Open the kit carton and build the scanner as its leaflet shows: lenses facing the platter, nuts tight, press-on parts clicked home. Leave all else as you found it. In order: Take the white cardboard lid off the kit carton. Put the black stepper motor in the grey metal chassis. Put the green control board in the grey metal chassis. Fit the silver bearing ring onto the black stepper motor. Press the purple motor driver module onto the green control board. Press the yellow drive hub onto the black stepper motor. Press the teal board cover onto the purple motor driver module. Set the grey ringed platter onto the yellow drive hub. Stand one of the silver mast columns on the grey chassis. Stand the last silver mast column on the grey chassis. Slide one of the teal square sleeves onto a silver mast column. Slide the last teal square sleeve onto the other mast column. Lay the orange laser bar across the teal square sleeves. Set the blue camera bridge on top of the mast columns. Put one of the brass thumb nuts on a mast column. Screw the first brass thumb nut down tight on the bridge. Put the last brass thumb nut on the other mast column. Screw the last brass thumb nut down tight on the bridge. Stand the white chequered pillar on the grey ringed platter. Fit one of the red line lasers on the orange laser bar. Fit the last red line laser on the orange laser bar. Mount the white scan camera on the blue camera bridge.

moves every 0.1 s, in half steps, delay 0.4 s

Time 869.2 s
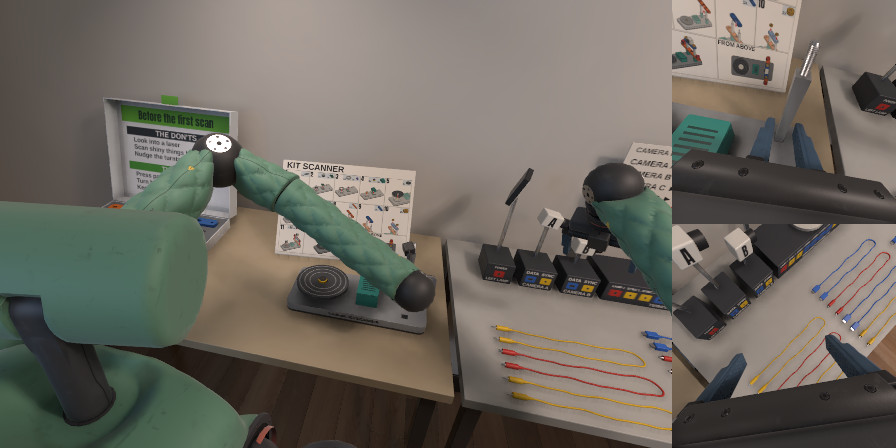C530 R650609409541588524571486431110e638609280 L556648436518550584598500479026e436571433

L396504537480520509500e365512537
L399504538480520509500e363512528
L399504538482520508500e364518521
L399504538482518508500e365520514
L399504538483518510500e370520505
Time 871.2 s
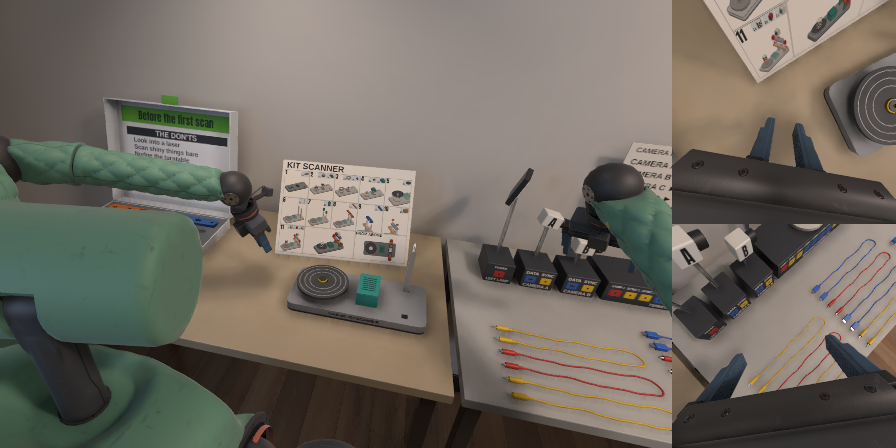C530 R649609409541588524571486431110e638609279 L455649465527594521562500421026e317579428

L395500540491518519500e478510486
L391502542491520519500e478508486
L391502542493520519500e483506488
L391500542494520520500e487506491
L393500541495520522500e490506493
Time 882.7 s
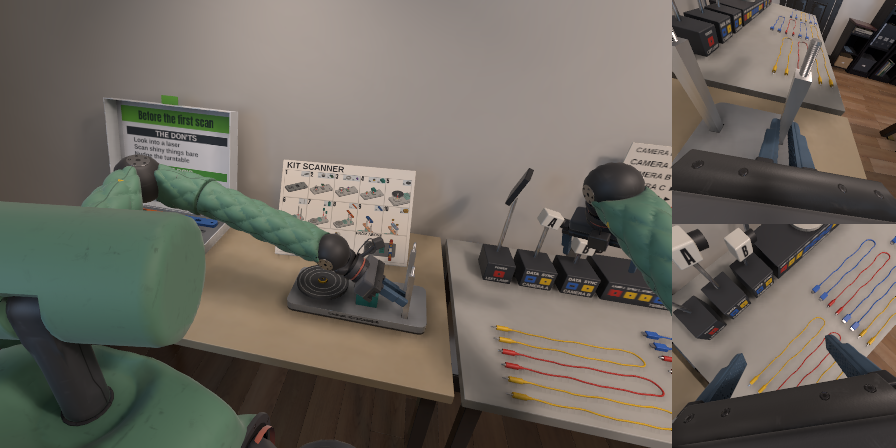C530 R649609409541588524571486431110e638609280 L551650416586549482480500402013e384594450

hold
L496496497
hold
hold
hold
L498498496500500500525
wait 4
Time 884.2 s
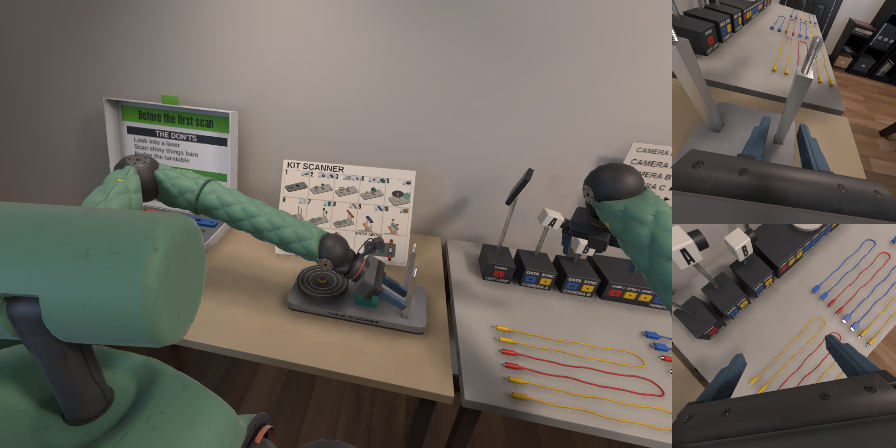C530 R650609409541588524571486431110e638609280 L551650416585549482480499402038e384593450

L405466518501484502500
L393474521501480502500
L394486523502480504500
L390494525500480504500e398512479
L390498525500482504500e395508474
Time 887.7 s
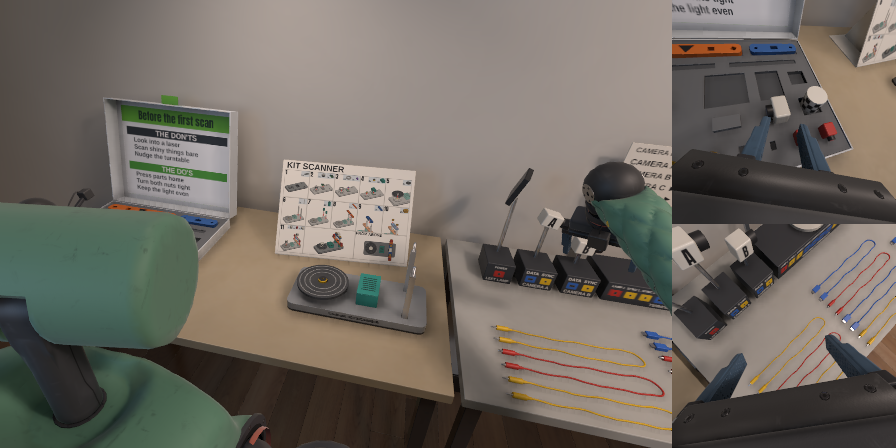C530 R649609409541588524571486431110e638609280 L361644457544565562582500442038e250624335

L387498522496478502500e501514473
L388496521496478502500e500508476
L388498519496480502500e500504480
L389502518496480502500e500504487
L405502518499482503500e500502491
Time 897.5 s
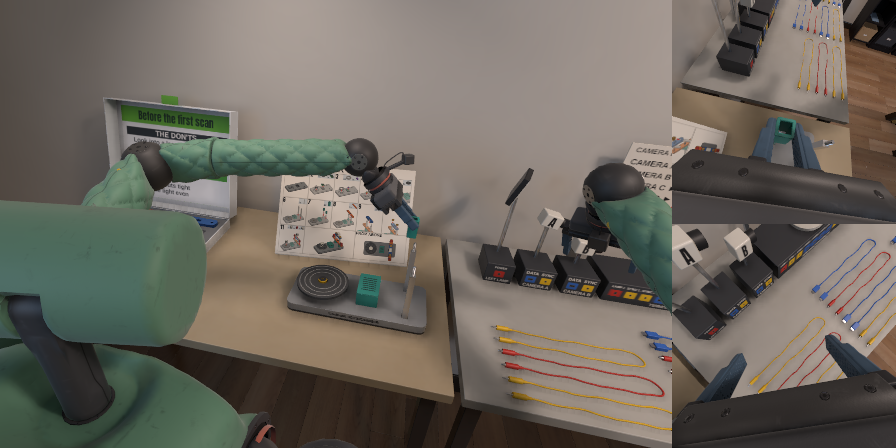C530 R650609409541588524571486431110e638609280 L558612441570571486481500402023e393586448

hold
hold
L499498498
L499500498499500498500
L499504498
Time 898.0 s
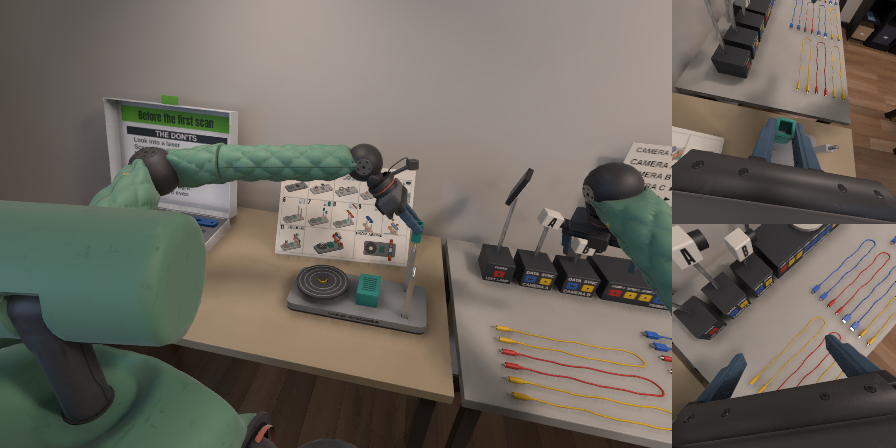C530 R650609409541588524571486431110e638609279 L559614440570570485479500402023e394588449

L497506499
L496506497e513508500
L496506497e513508500
L496506497e512512501
L497508499e510514502
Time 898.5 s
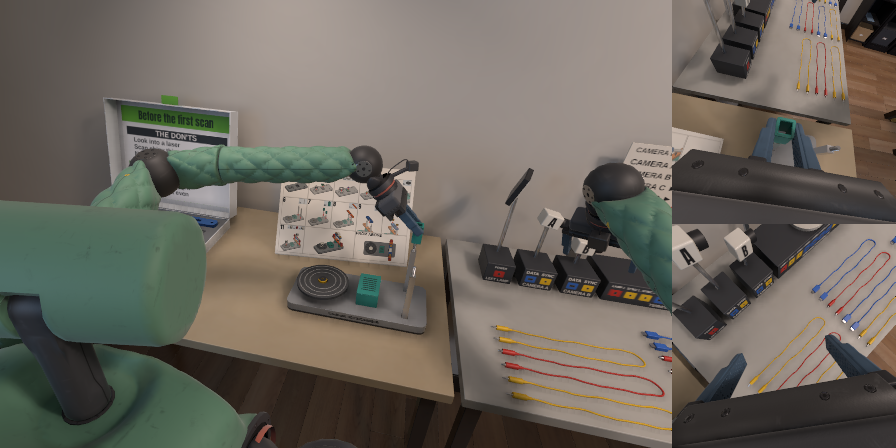C530 R650609409541588524571486431110e638609279 L559615440570570485479500402023e394589449

L497508499
L497508499
L496508497
L496506497
L496506497
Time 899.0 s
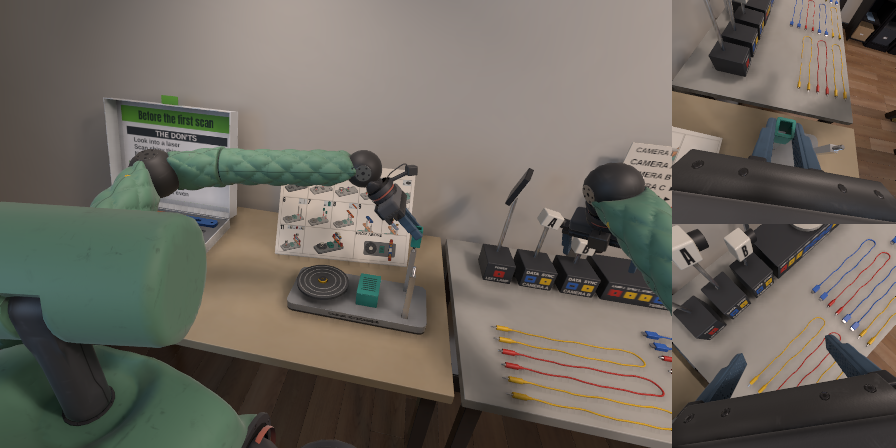C530 R650609409541588524571486431110e638609280 L559618440570570485479500402023e394589449

L497506499
L499506498
L499508498
L497508499
L497506499
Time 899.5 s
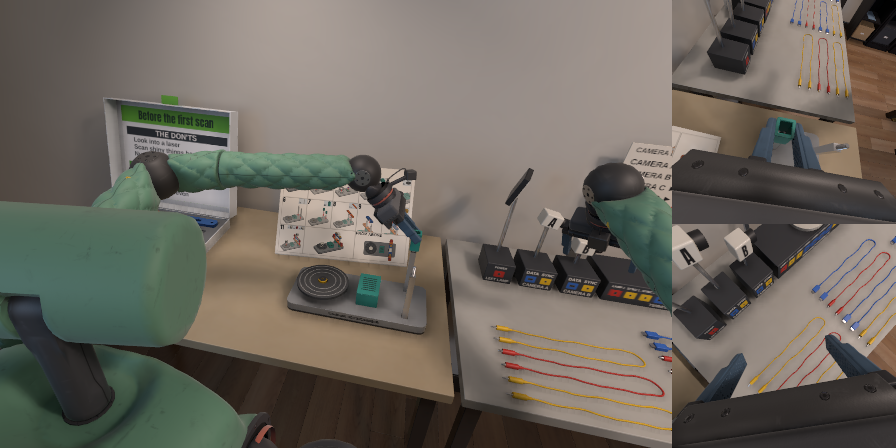C530 R650609409541588524571486431110e638609280 L559621440570570485479500402023e394591449

L496506497
L496506497
hold
L497498499
hold
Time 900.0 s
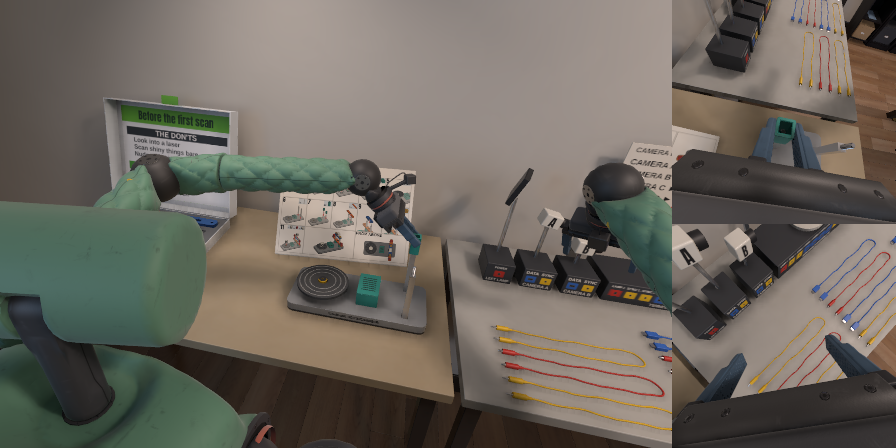C530 R650609409541588524571486431110e638609280 L559623440570570485479500402023e394592449

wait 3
L496496497
hold
hold
L496516497
L496536497e512524503
L497546499e511528504
L497548499e513536505
L496548497e513538505
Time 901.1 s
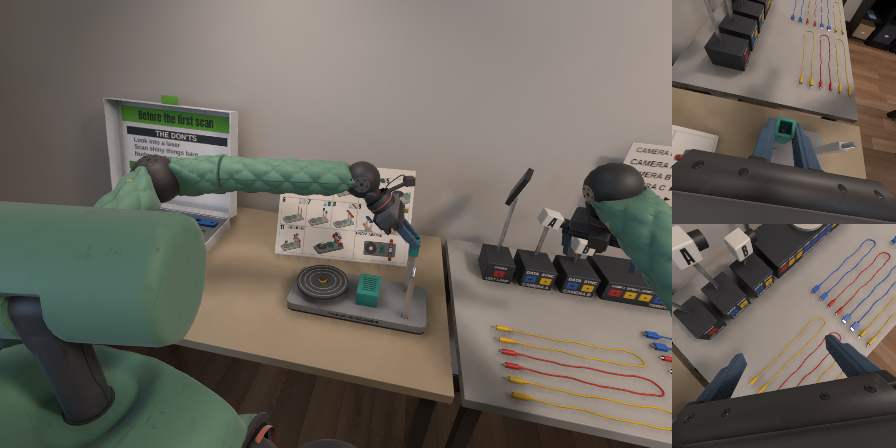C530 R650609409541588524571486431110e638609280 L559625440570570485479500402023e394593450

L496550497e511536504
L496550497e512532503
L496550497
L497550499
L497546499
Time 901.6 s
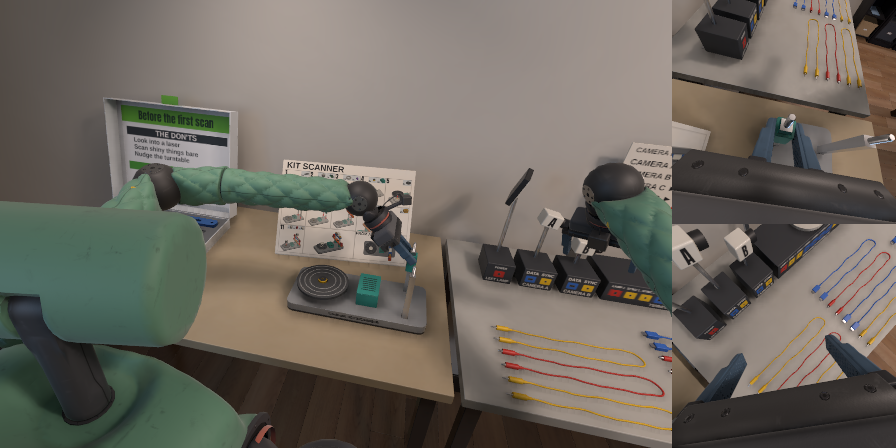C530 R650609409541588524571486431110e638609280 L559639440570570485479500402023e393600451

L497536499
L496520497
L496510497
L496504497e515508500
Le511504499
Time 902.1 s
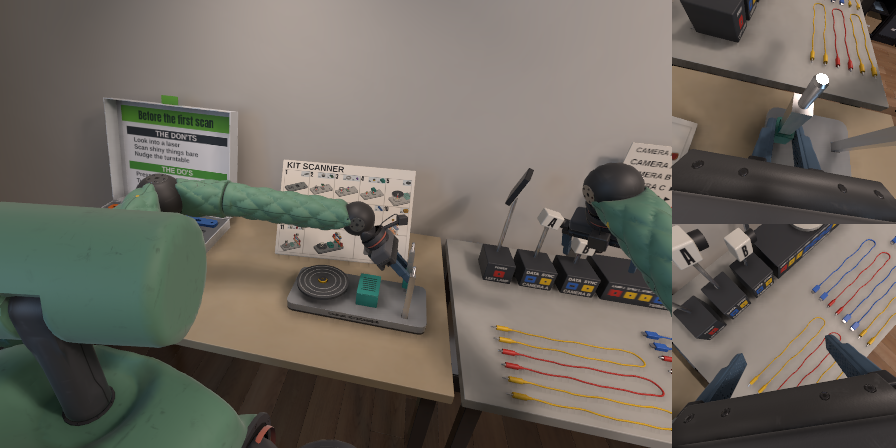C530 R650609409541588524571486431110e638609280 L559653440570570485479500402023e393607451

L496498497
hold
hold
L497496499500500500500
hold
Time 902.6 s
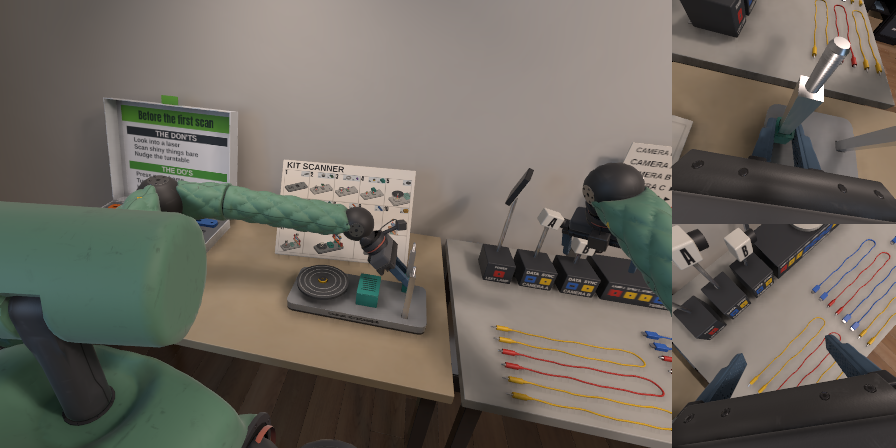C530 R650609409541588524571486431110e638609280 L559655440570569485479500402023e393607451

hold
hold
L497496499500500500515
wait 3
L493492499
L477478502
L454464506
L427456510e443486500
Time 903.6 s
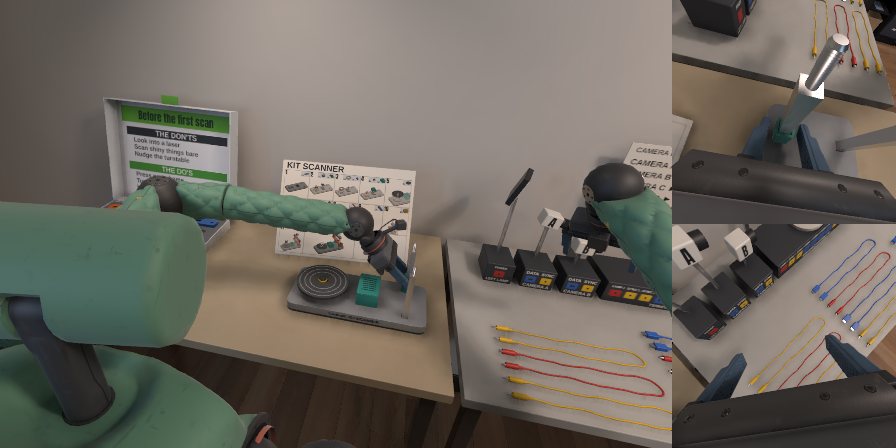C530 R649609409541588524571486431110e638609280 L559655440570569485479500402038e393607451

L404458512
L395472511
L391486511499500503500e409510494
L390494509e407514490
L390496509e403518486
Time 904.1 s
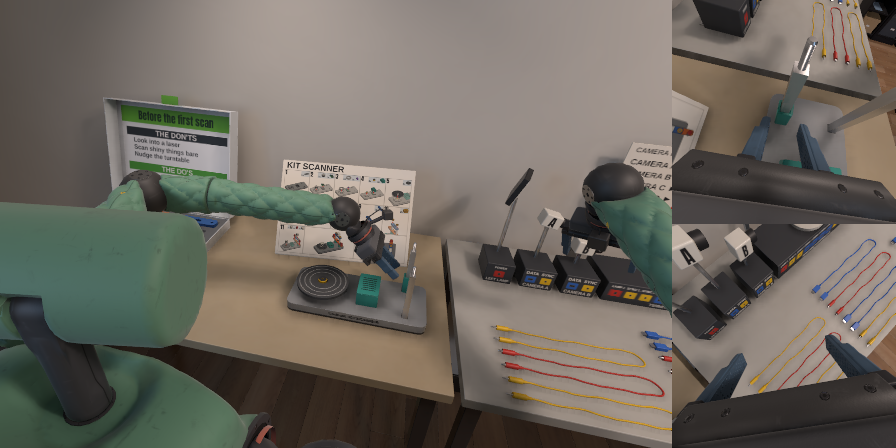C530 R649609409541588524571486431110e638609280 L544647442570569485479500402038e378603451

L391500509e403520481
L391498509e406522478
L392498510e409522474
L388498510e403520468
L388498510e408518463
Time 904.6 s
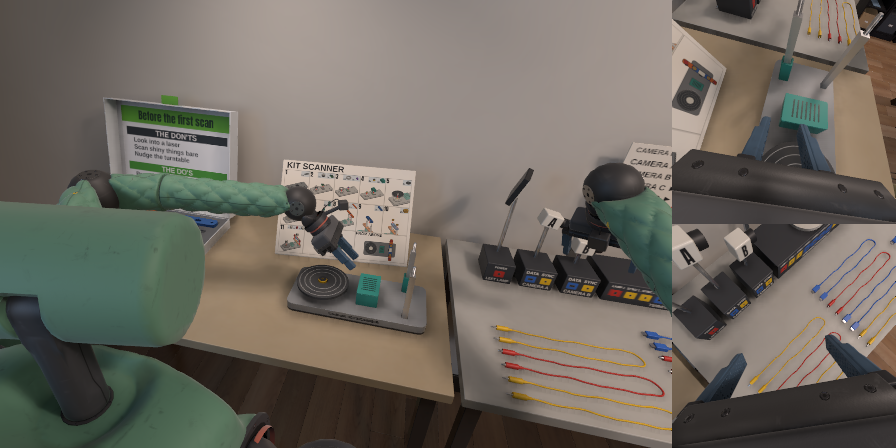C530 R650609409541588524571486431110e638609279 L518645445570570485480500402038e356605448

L390498509e411518460
L391498509e416522457
L390498509e416522453
L391498511e419518449
L389496512e419516445
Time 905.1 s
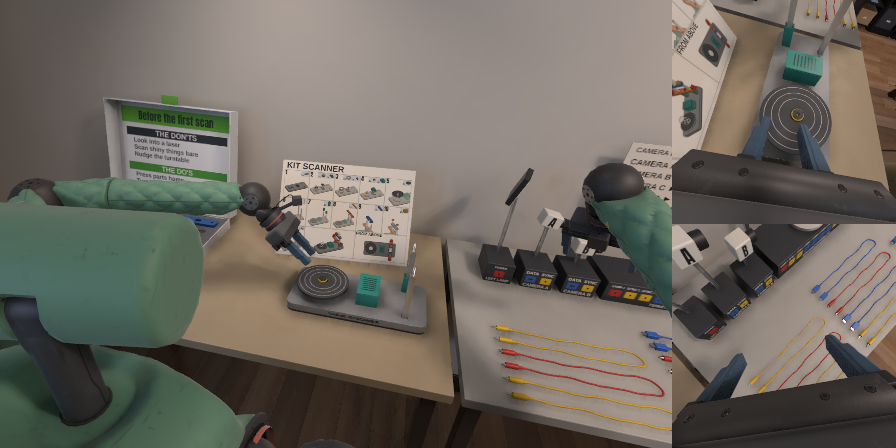C530 R649609409541588524571486431110e638609279 L488645448570570485480500402038e327608439

L390498509e422516441
L391498509e426516440
L392498510e432514439
L392496510
L391500509
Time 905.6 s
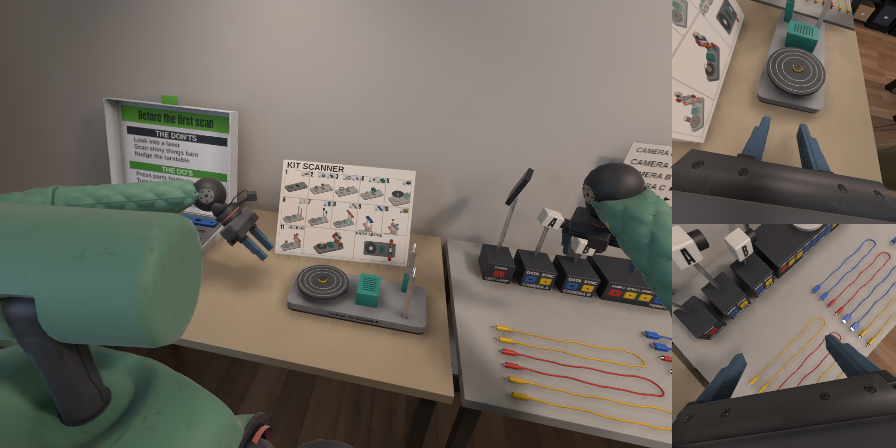C530 R649609409541588524571486431110e638610280 L456645451570570485480500402038e297613420

L392500510
L391498511e447506434
L391498509e452498434
L390498509
L391498511
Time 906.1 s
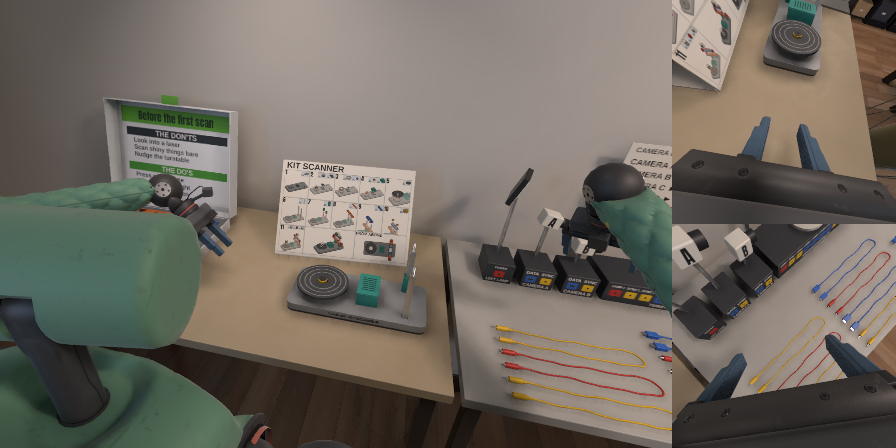C530 R649609409541588524571486431110e638610280 L427645454570570485480500402038e278617401

L391498511
L392498510
L390498509501502502500
L391498509
L392498510
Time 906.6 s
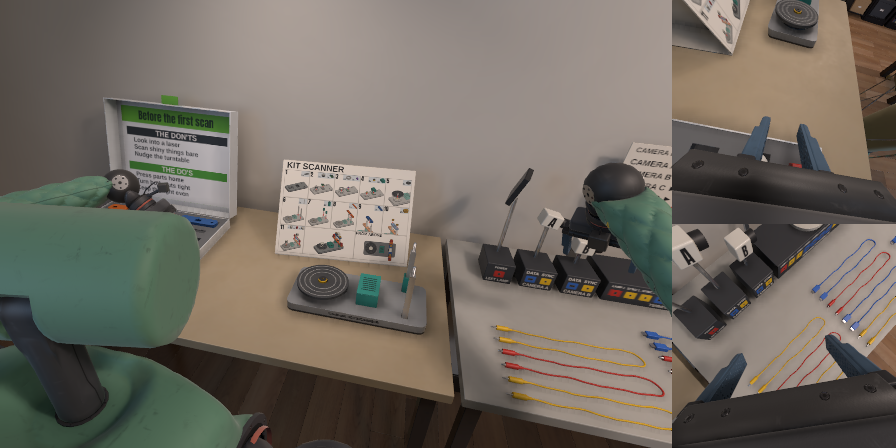C530 R649609409541588524571486431110e638609279 L400645457570570485480499402038e267617385

L392498510
L392498510
L392498510
L393498508
L390498509
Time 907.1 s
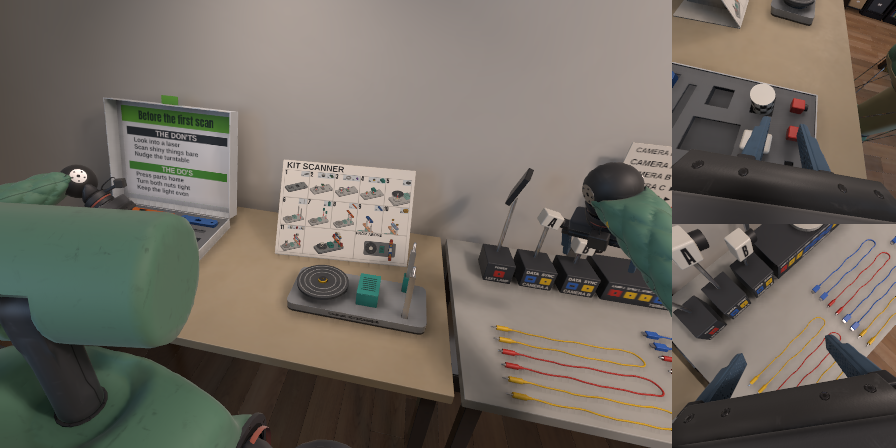C530 R649609409541588524571486431110e638609280 L368645460569570485479500402038e258617365

L390498509
L394498510
L392498510
L396498509
L413502507
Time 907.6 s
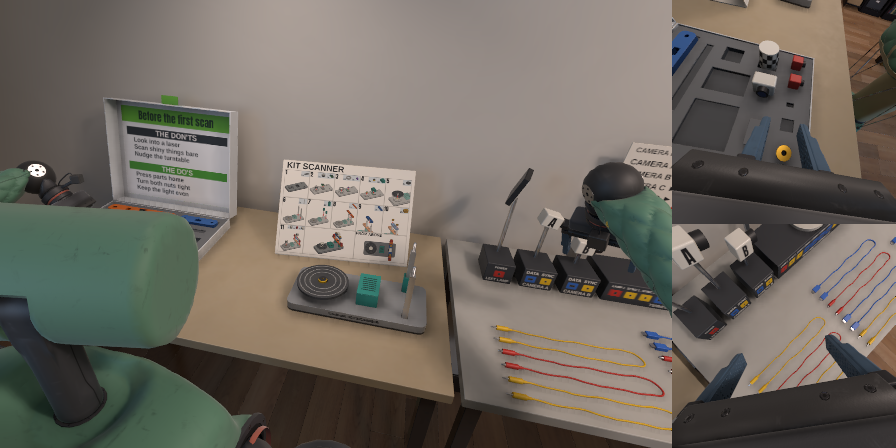C530 R649609409541588524571486431110e638609280 L339645463569570485479500402038e254617354

L430508506
L457516502
L478516499
L491508500
hold
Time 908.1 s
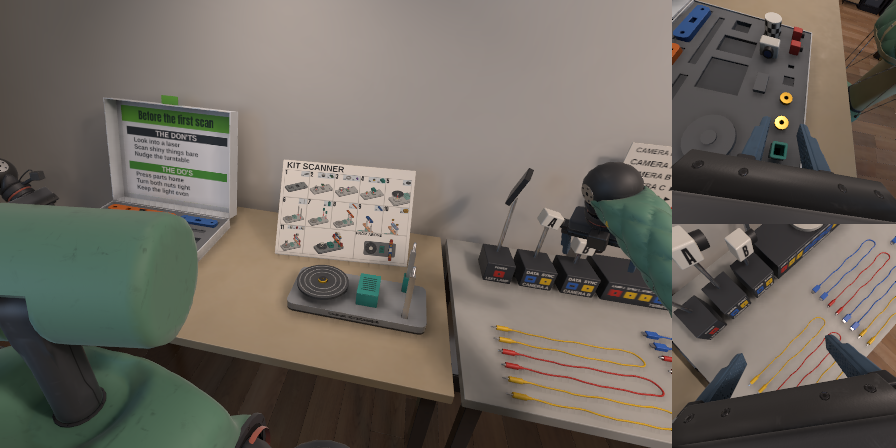C530 R649608409541588524571486431110e638609280 L315645465570570485479500402038e253616350

hold
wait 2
L504498498
hold
hold
L501496497
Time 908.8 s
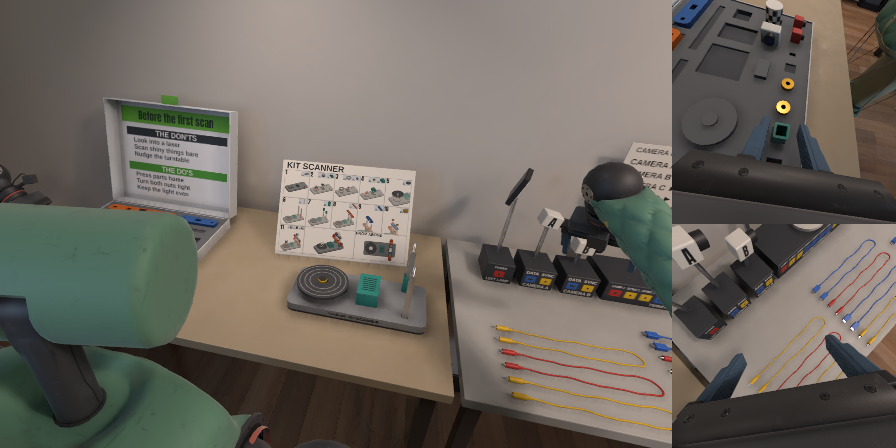C530 R649609409541588524571486431110e638609280 L310648466569571485479500402038e253616349

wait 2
L501508497
L502520499
L502528499
L501528497
L501524497
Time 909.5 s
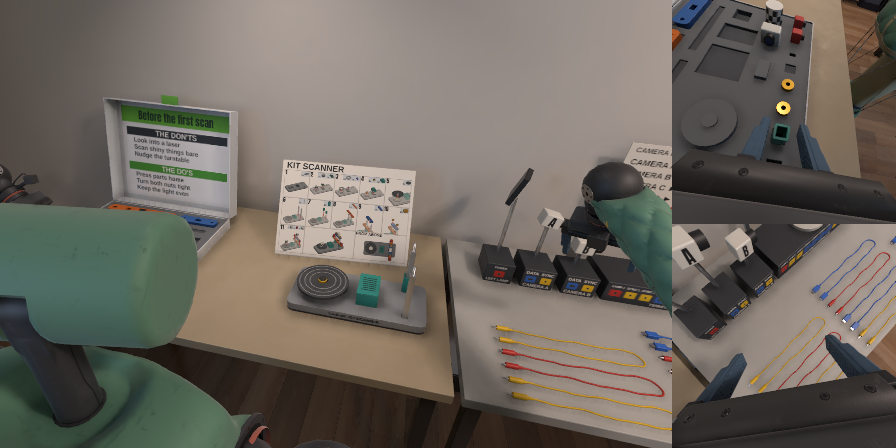C530 R649609409541588524571486431110e638609280 L311649466569571485479500402038e253616349

L501514497
L501506497
hold
hold
hold
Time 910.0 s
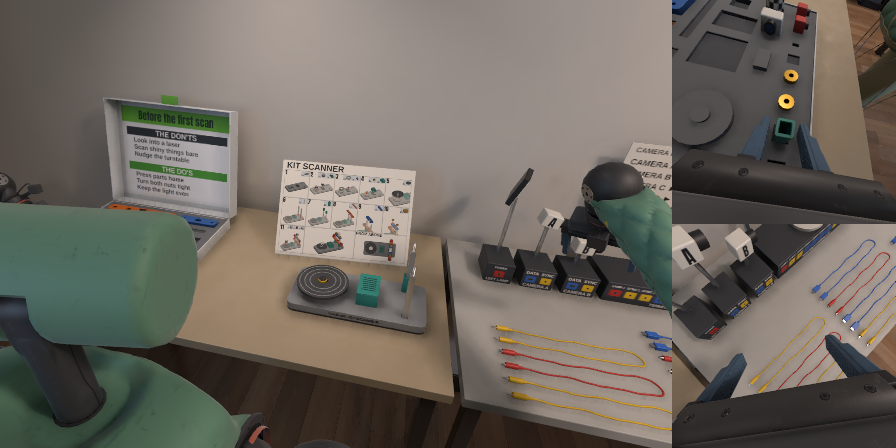C530 R649609409541588524571486431110e638609280 L311656466569570485479500402038e253616349

L499496498500498500480
hold
hold
hold
L501488497
L501470497501500502494
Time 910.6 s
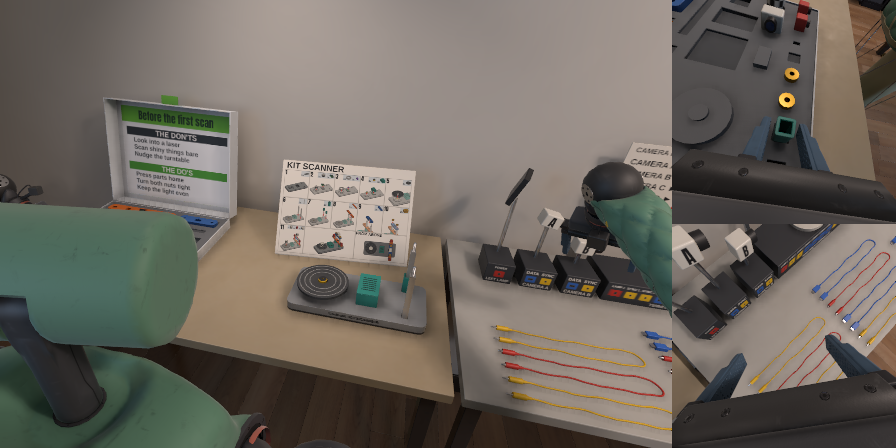C530 R649609409541588524571486431110e638609280 L311657466569570485479500402023e253616349

L505442497
L517416494
L541414490
L575438481
L597460477
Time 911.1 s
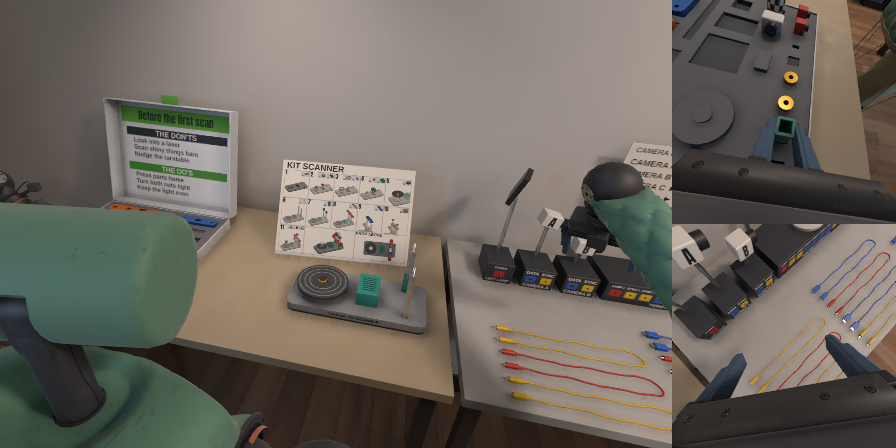C530 R649608409541588524571486431110e638609280 L311651466569571485480500402023e253616349

L604474476
L606482477501500497500
L606484477
L607484474
L607484474
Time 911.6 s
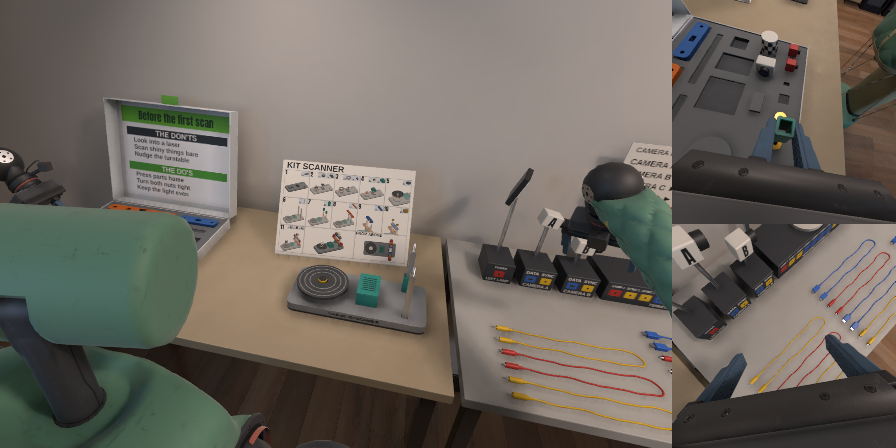C530 R649609409541588524571486431110e638609280 L331636461568571485480500402023e253616351

L604484476
L605484475
L605484475e518502553
Re498492505 L605484475e523500558
L607484474e527502562
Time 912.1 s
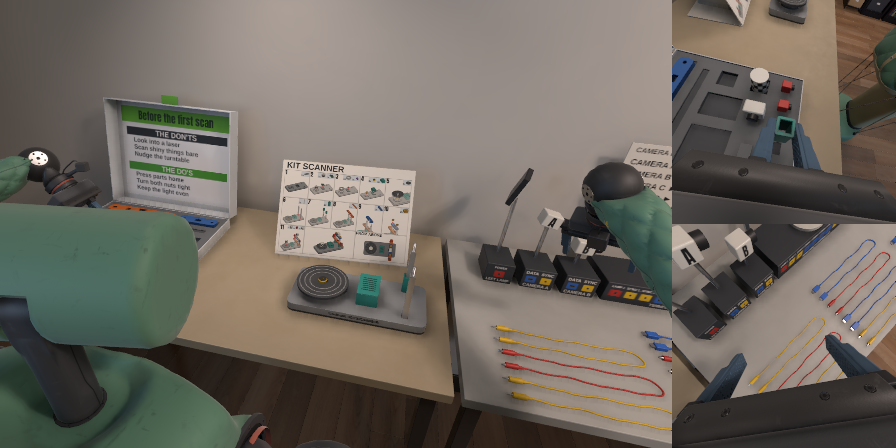C530 R649609409541588524571486431110e638609280 L360633455569571486480500402023e256616358

L604484476e531506567
L604482476e536502572
L604484476e538500573
L605484473e543500577
L603484474e548500579
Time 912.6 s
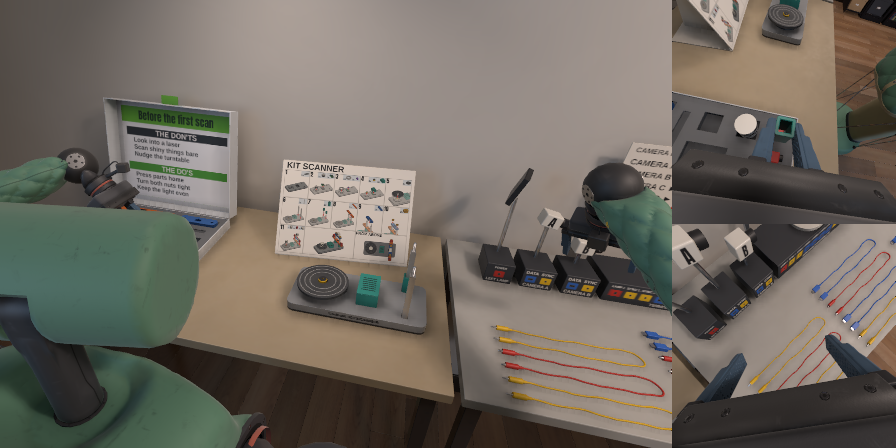C530 R649609409541588524571486431110e638609279 L389629449569571486480500402023e261617373

L605484475e554496583
L604484476e559494583
L579488481e547492564
L535492490e527500534
Le507506510
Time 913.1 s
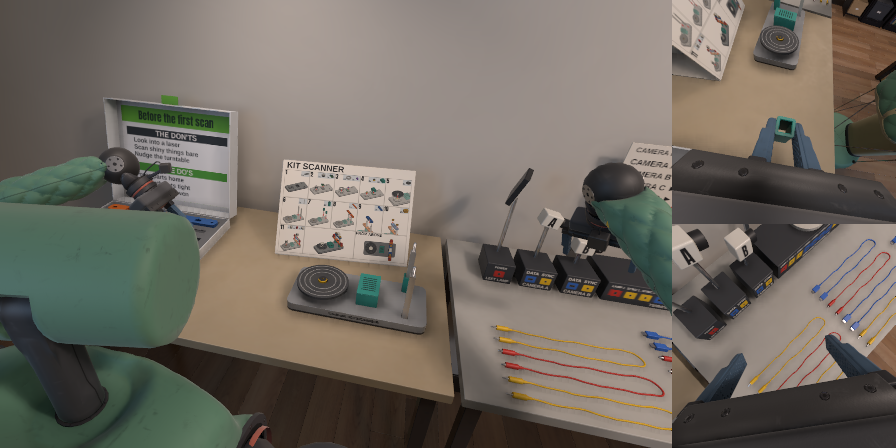C530 R649609409541588524571486431110e638609279 L415626444569571486480500402023e270617389

hold
hold
hold
hold
L496500500
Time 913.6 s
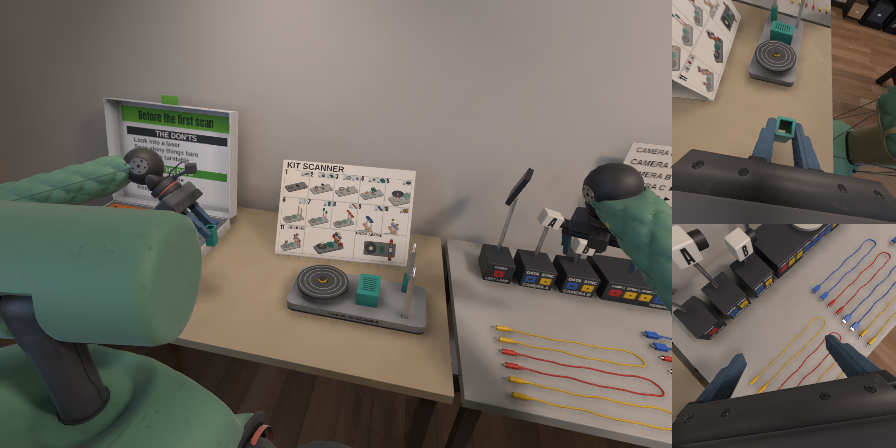C530 R649609409541588524571486431110e638609279 L429624441569571486480500402023e278615401

hold
hold
L497498499
hold
L505498497
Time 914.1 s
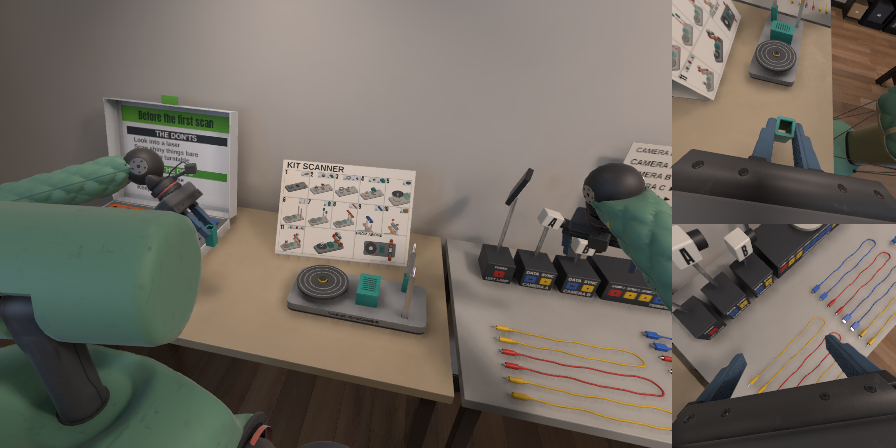C530 R650609409541588524571486431110e638609279 L429624441569571486480500402023e278616401

L541492490
L583486479e563490570
L605484475e578484583
Re501502511 L605484475e581482579
L605484473e586484577
L603484474e591480572
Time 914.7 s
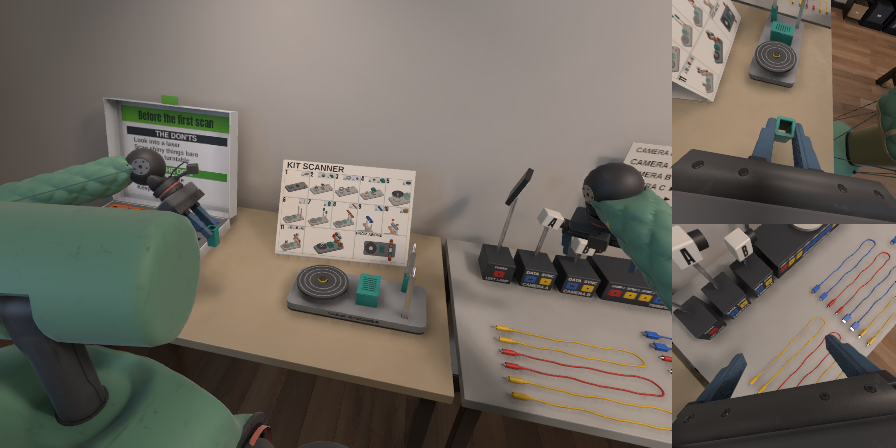C530 R649609409541588524571486431110e638609279 L432624441569571486480500402023e280615404

L601480475
L601484475
L604484476e601476561
L604484476
L603482474
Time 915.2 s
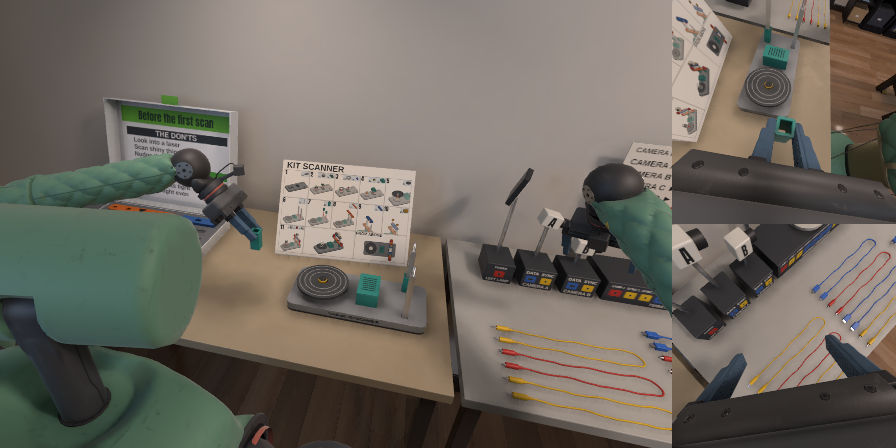C530 R650609409541588524571486431110e638609280 L461620434569571485479500402023e302610424

L601484475e609478544
L601484475e613472538
L604482476e613474534
L602482477e610478528
L602484477e617478523
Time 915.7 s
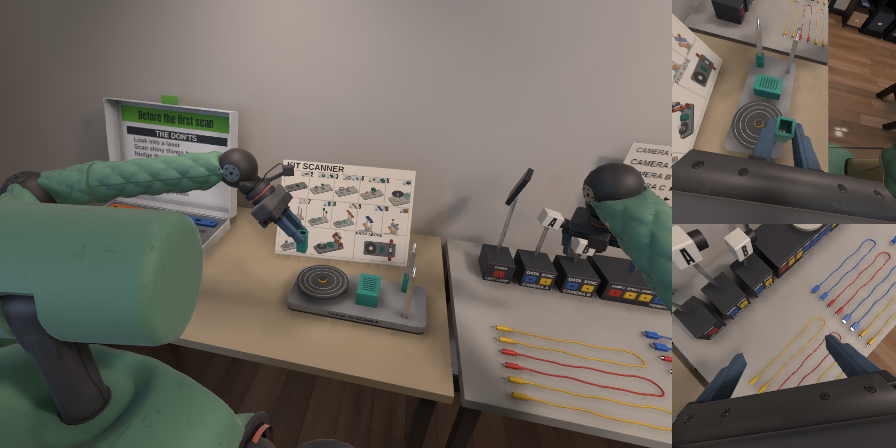C530 R650609409541588524571486431110e638609279 L493616428569571485479500402023e334601441

L601484475e614478517
L603482474
L601482475
L600486478e612486503
L587492479
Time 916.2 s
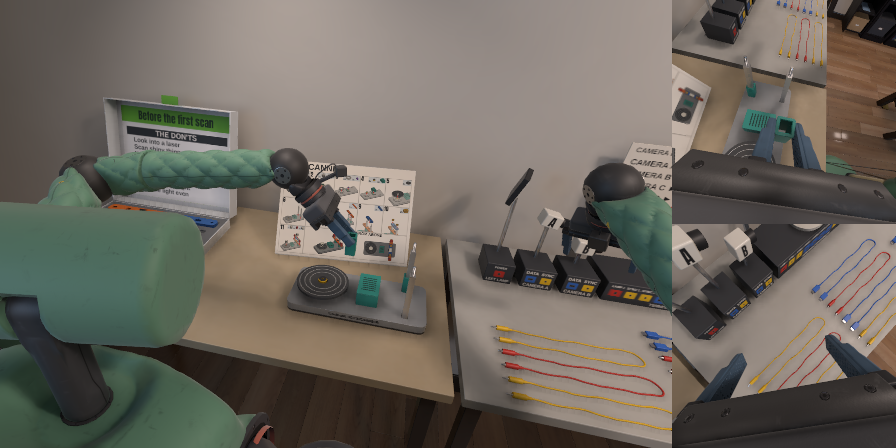C530 R650609409541588524571486431110e638609279 L522613422569571485479500402023e364592448

L571500482
L543512489
L519518493
L504510498
hold
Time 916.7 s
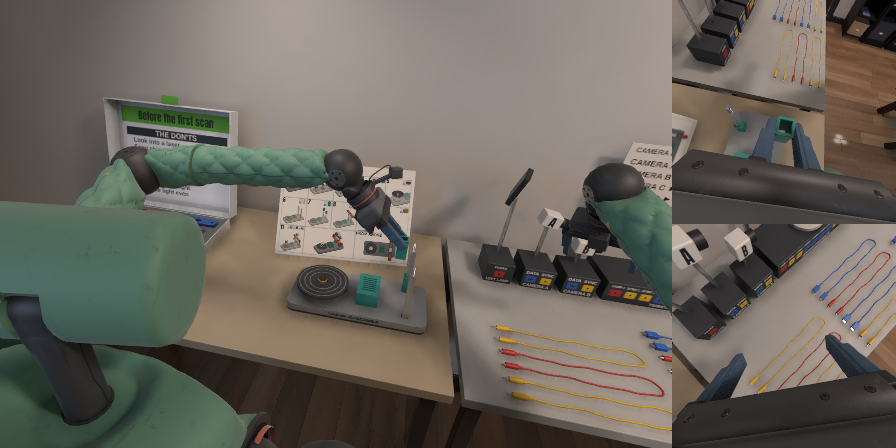C530 R650609409541588524571486431110e638609280 L547610416569571485479500402023e386588449

hold
L498498496
hold
hold
hold
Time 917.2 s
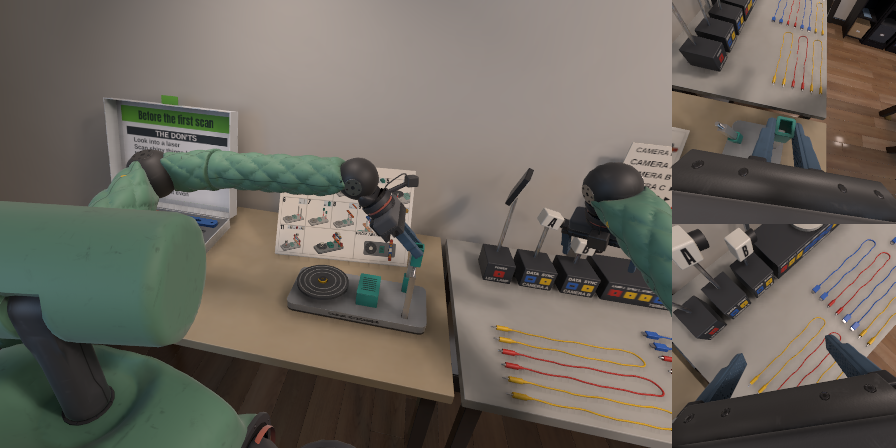C530 R649609409541588524571486431110e638609280 L553614415569571486480500402023e393590449

L495494498
hold
L496496497
hold
hold
hold
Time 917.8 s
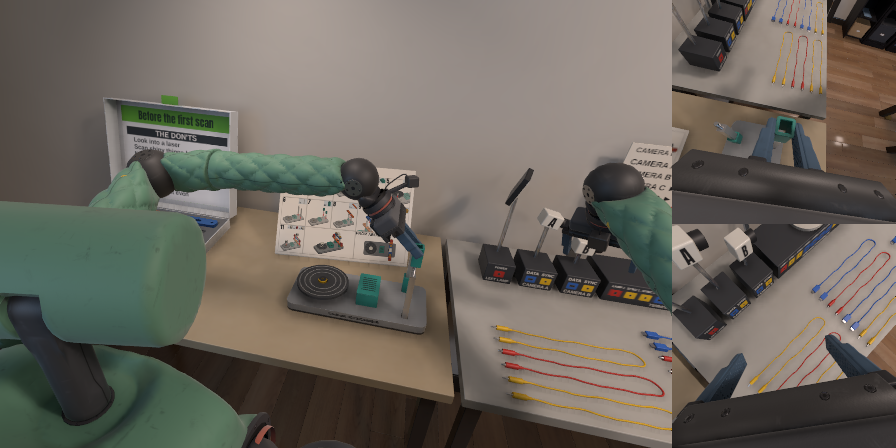C530 R650609409541588524571486431110e638609280 L553614415569571486480500402023e393590449

L497500499
L499502498
L499506498
L496508497
L496508497e509506500
L496508497
L496508497
